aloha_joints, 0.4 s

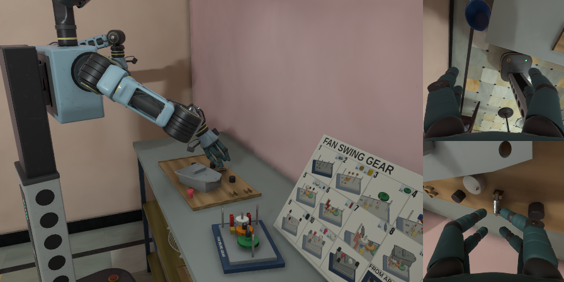R joints 49 39 -75 100 25 -93 -23, 515 -229 56, 39 -40 -83, 20 92 -34, 21, tips 18 -18 131, 19 18 131, -19 18 131, -19 -18 131. L joints 114 89 -95 129 -78 104 -48, 342 335 297, 0 0 -100, 0 -100 0, 112, tips 19 66 131, 19 -66 131, -19 -66 131, -19 66 131. Torso joints 742. Base. Camera -240 -1246 555, 54 78 -31, 82 -57 -1
[1.982, 1.552, -1.666, 2.256, -1.360, 1.809, -0.842, 1.00, 0.019, 0.066, 0.131, 0.019, -0.066, 0.131, -0.019, -0.066, 0.131, -0.019, 0.066, 0.131, 0.862, 0.680, -1.305, 1.751, 0.431, -1.620, -0.402, 0.18, 0.018, -0.018, 0.131, 0.019, 0.018, 0.131, -0.019, 0.018, 0.131, -0.019, -0.018, 0.131, 0.742, 0.000, 0.000, 0.000]

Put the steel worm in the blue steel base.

[1.983, 1.552, -1.666, 2.256, -1.360, 1.809, -0.842, 1.00, 0.019, 0.066, 0.131, 0.019, -0.066, 0.131, -0.019, -0.066, 0.131, -0.019, 0.066, 0.131, 0.836, 0.662, -1.321, 1.701, 0.403, -1.575, -0.391, 0.18, 0.018, -0.018, 0.131, 0.019, 0.018, 0.131, -0.019, 0.018, 0.131, -0.019, -0.018, 0.131, 0.742, 0.000, 0.000, 0.000]
